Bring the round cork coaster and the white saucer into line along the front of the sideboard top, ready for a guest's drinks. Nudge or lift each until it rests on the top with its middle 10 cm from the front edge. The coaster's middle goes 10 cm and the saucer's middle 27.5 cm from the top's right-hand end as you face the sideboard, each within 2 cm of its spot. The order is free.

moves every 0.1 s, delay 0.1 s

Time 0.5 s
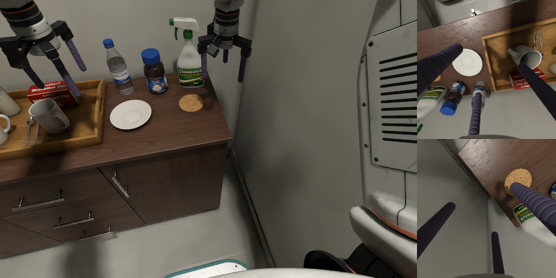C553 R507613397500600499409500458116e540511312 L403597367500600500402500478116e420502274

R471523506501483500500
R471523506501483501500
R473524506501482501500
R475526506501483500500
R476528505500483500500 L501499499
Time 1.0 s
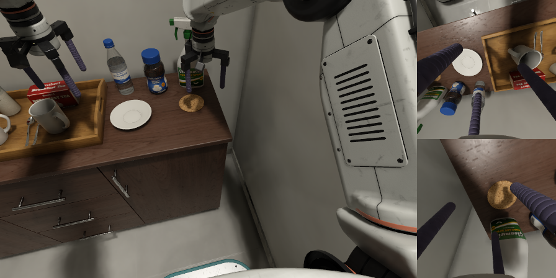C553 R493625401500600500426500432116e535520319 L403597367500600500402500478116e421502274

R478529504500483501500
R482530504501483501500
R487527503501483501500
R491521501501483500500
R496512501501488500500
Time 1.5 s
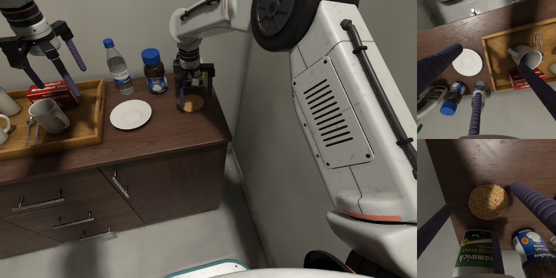C553 R483641403500600500453500412116e529534326 L403597367500600500402500478116e421502274

R499504499500495501500
hold
hold
hold
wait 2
R501498499
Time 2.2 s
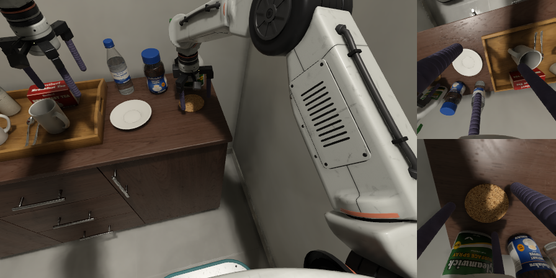C553 R482644404500600500460500409116e529537327 L403597367500600500402500478116e421502274

hold
R501498498
hold
R501499499
R501502499
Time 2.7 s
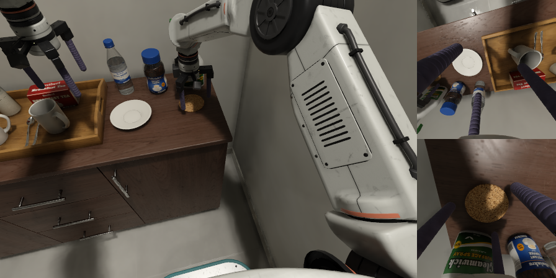C553 R482643403500600500460500409116e529536327 L403597367500600500402500478116e421502274

R500511500
R499518500
R499517499
R500512499
R501505499
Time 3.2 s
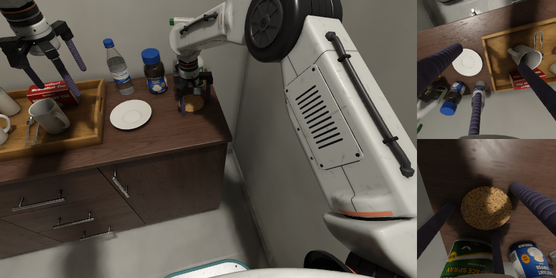C553 R482650404500600500459500409116e528540329 L403597367500600500402500478116e421502274

R501504499500499500500
hold
hold
R501502497498500500490
R502500495497500500490
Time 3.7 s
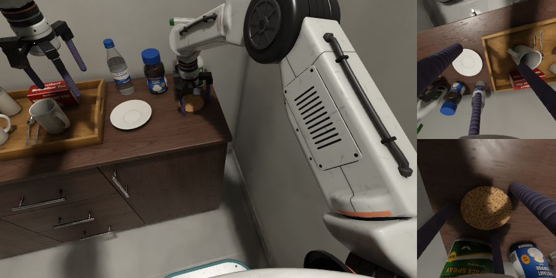C553 R482650404500600500460500408116e528541329 L403597367500600500402500478116e421502275

R504500488497499500484 L501499499
R508501479
R511501468
R513501461
R513501460
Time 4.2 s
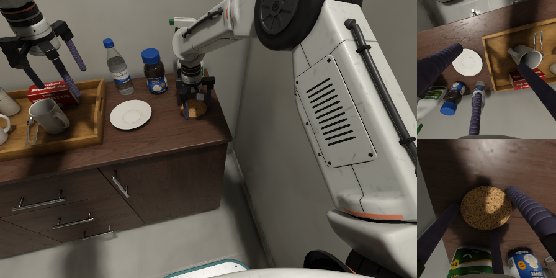C553 R485650394499600498460498408100e531534327 L403597367500600500402500478116e421502274

R512501462
R510501469
R508501478
R505501488
R502501495
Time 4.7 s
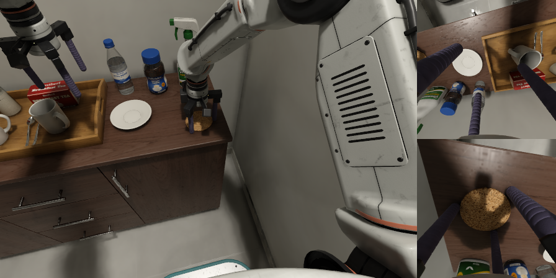C553 R489650379499600498460498408100e534522320 L403597367500600500402500478116e421502274

hold
R501501498
R501499499500500500500
hold
hold
hold
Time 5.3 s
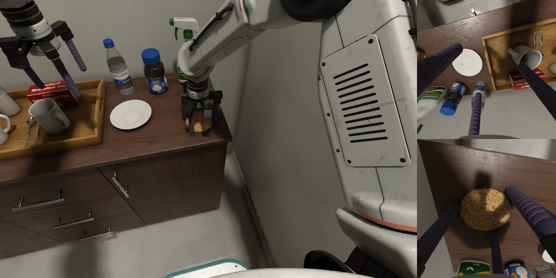C553 R490650379499600498460498408100e534521319 L403597367500600500402500478116e421502274

R500499500500500500516 L508508505500500500460
R500497500 L516519512500500500460
R501486500499500500500 L523528517500500500460
R502473500 L526532520500500500460
R505461501 L526534519501500500460
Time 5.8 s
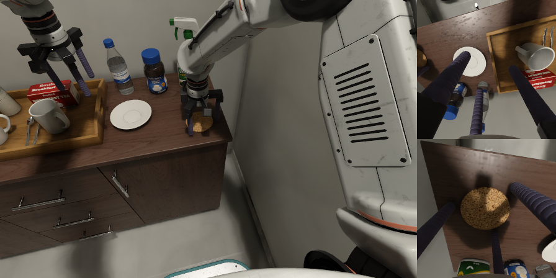C553 R490648379499600497460497408116e535520319 L409604372500600499402500478075e423506280

R509454503 L525536518501500500469
R516455508 L522537516
R522460513 L520539515
R522468514 L518541514
R518477511 L515541511
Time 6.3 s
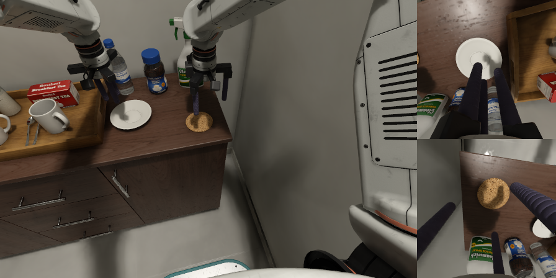C553 R498623383499600497460497408116e545510312 L422628383500600499402500478028e430521296

R511487505 L510534507
L505523504
R500499498500500499500 L502511500
L500502499
hold
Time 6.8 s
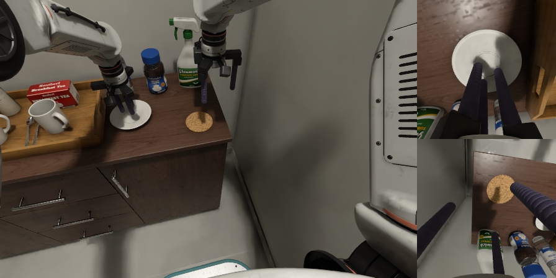C554 R501619385499600497460497408116e547510311 L427642386500600499402500478028e431528300

hold
hold
hold
R499499499 L500499498
L500498497
L500498498
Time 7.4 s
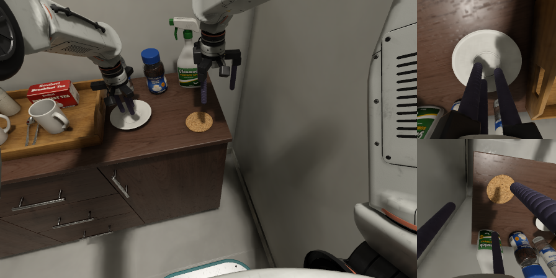C553 R501619385500600497460497408116e546510311 L426642386500600500402500478028e431527300

hold
hold
L500510500
L499519500
L499519500
L500513500
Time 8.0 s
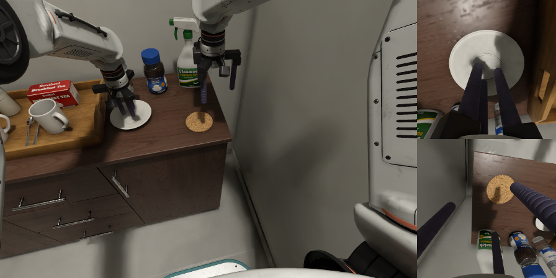C553 R501619386500600497460497408116e546510312 L426646386500600500402500478028e431530302

R500499499 L501506499
hold
hold
L507503493500500500500
L515503486
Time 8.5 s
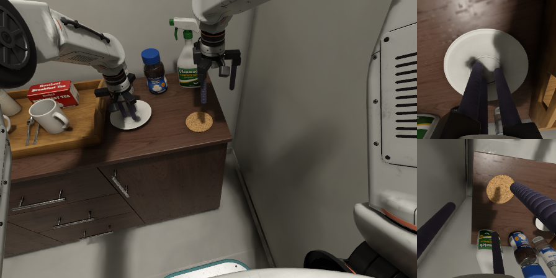C553 R501619386500600497460497408116e546510312 L426649386500600500402500478028e431532303

L525503478
L531503474
L533503472
L531503473
L525503478
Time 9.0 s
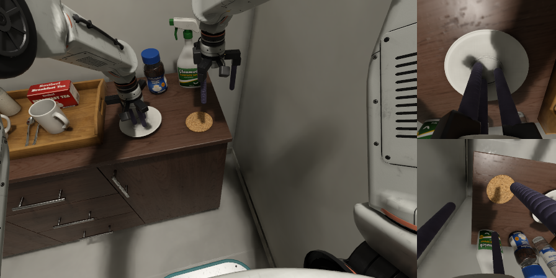C553 R501619386500600497460497408116e546510312 L438649376500600501402500478028e439523298

L518503484
L510503490
hold
hold
hold
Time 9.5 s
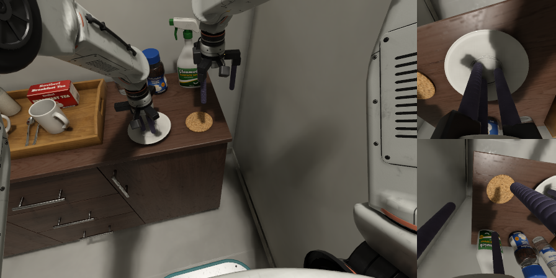C553 R501619386500600497460497408116e546510312 L446649370500600500402500478028e444520295

L502489497
L501475497
L495460498
L489455497
L480456498
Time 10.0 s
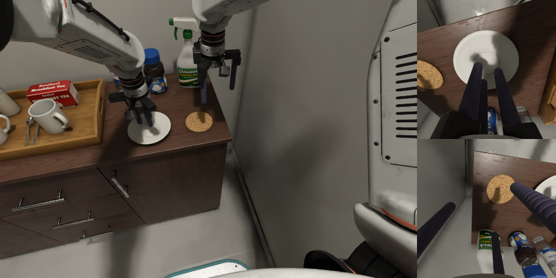C553 R501619386500600497460497408116e546510312 L444634369500600500402500478028e442512288

L473461498
L474469498
L479477498
L488487498
hold
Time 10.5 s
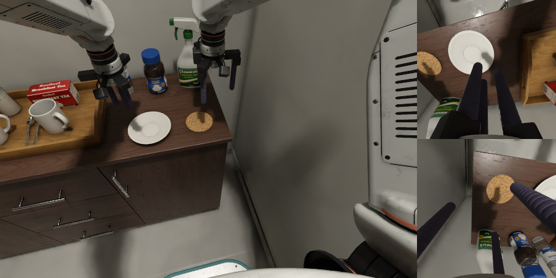C553 R501619386500600497460497408116e546510312 L433619369500600500402500478028e436506283

hold
hold
hold
L500499499500500500540
L500499499500500500540
L500499499500500500540
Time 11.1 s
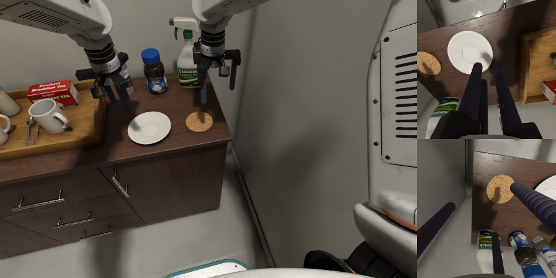C553 R501619386500600497460497408116e546510312 L433619369500600500402500478028e435506282

L500499498500500500540
L500499498500500500540
L500499499500500500534
hold
hold
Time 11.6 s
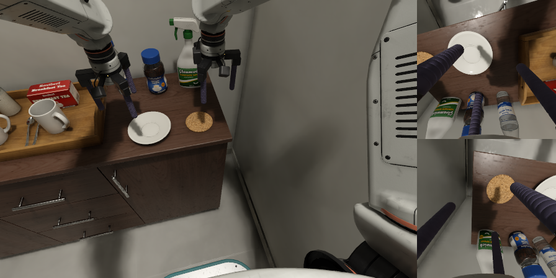C553 R501619386500600497460497408116e546510312 L433619369500600500402500478116e435506282

hold
hold
hold
hold
hold
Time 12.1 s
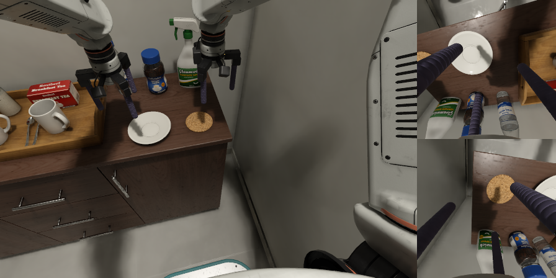C553 R501619386500600497460497408116e546510312 L433619369500600500402500478116e435506282

hold
hold
hold
hold
hold
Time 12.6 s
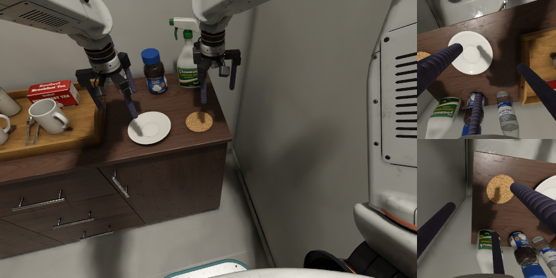C553 R501619386500600497460497408116e546510312 L433619369500600500402500478116e435506282

done
